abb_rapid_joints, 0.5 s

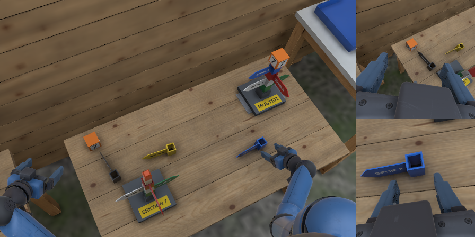R joints 59 9 61 49 -56 -85, 436 -535 70, 71 3 -70, 5 -100 0, 62. L joints 25 24 103 45 -97 -47, 622 301 418, 59 -49 -64, -64 -77 0, 94. Torso joints 776. Base. Camera 129 127 1504, 39 -23 -89, -45 -89 4
T_ROB_R: MoveAbsJ [58.9,9.4,61.1,48.6,-56.5,-84.9], vmax, fine, tool0;
T_ROB_R: g_MoveTo 61.9;
T_ROB_L: MoveAbsJ [25.4,23.5,103.1,44.6,-97.4,-47.2], vmax, fine, tool0;
T_ROB_L: g_MoveTo 94.0;
Set_torso [775.9];
Set_base [0.0,0.0,0.0];

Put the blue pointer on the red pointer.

T_ROB_R: MoveAbsJ [54.7,18.7,40.0,55.8,-46.7,-94.1], vmax, fine, tool0;
T_ROB_R: g_MoveTo 21.9;
T_ROB_L: MoveAbsJ [25.5,23.5,103.2,44.7,-97.5,-47.2], vmax, fine, tool0;
